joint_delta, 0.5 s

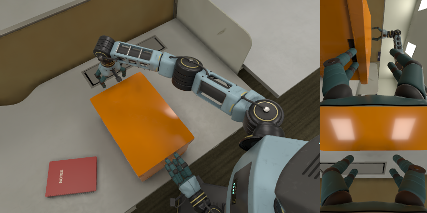R joints 79 38 -63 37 -118 87 130, 630 -465 190, 12 -12 -98, 70 71 0, 84, tips 19 -51 130, 19 50 131, -19 47 131, -19 -47 131. L joints 56 16 -120 122 -53 -76 -79, 306 -135 192, 70 -71 0, 0 1 100, 72, tips 18 43 131, 19 -45 131, -19 -45 131, -19 43 131. Torso joints 692. Camera 310 71 995, 9 -47 -88, -98 -18 0

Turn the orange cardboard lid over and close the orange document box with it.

R504709544816559648578496t500502501i500499500m500501500r500499500 L475556430576416449482498t500500500i500501500m500502500r500501500
